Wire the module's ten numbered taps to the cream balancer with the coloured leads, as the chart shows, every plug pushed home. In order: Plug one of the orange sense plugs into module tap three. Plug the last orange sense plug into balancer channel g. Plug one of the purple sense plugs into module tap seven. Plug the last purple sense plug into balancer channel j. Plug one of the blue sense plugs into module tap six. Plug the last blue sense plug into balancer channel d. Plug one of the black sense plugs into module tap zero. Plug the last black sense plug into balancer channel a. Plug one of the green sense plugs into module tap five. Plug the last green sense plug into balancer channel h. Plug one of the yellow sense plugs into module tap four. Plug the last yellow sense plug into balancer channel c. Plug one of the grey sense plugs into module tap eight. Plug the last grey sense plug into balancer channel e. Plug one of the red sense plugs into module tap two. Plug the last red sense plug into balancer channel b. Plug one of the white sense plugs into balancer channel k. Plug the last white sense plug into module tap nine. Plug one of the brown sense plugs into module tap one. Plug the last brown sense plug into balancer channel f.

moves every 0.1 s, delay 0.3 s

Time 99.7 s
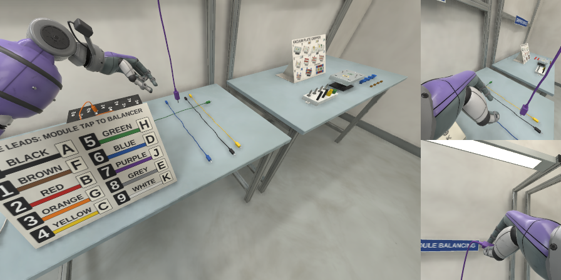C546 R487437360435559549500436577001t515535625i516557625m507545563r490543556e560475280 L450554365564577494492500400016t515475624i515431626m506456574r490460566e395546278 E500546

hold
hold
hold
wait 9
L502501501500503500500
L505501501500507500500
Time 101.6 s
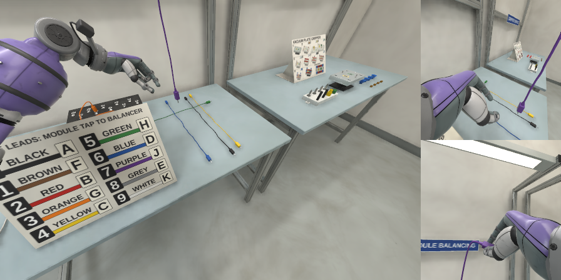C546 R487437360435559549500436577001t515535625i516557625m507545563r490543556e560475280 L452554365563577487480499402016t515475624i515431626m506456574r490460566e397546280 E500546

L513502501501517500500
L513503501500518499500
L513503502500518499500
L513503502500517500500
L513502502500516501500
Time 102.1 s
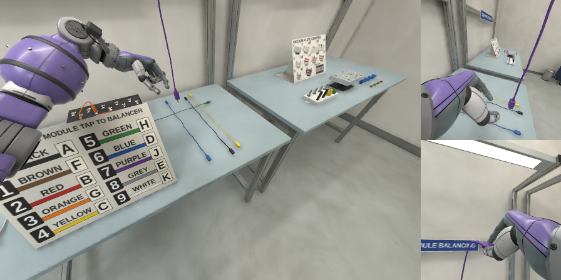C546 R487437360435559549500436577001t516535625i516557625m507545563r490543556e560475280 L459556365556576469451500413016t515475624i515431626m506456574r490460566e408544290 E500546

Rt504515495 L510502501500513501500
L507501500500510500500
L503501500
hold
hold
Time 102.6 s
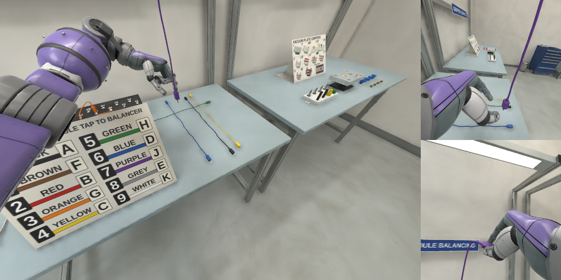C546 R487437360435559549500436577001t516535625i516557625m507545563r490543556e560475280 L465557365546576454428501430016t515475624i515431626m506456574r490460566e427534300 E500546

L500499500
hold
hold
hold
Rt501515495
